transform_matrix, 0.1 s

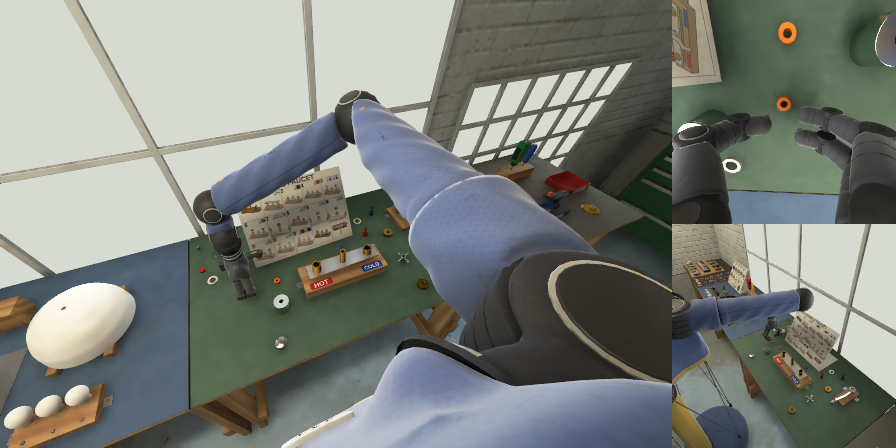R 696 -67 41, 1 1 -100, -98 22 -1, 28, tips 0 -26 159, 15 25 160, -15 25 160. Base. Camera 125 -51 836, 58 -40 -71, -57 -82 0
matrix: -0.220 -0.975 0.007 0.696 -0.975 0.220 0.006 -0.067 -0.008 -0.006 -1.000 0.041; gripper: 0.028; thumb: 0.000 -0.026 0.159; index: 0.015 0.025 0.160; middle: -0.015 0.025 0.160
base: 0.000 0.000 0.000

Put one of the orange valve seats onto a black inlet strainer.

matrix: -0.222 -0.975 0.008 0.696 -0.975 0.222 0.005 -0.071 -0.007 -0.007 -1.000 0.034; thumb: 0.000 -0.026 0.158
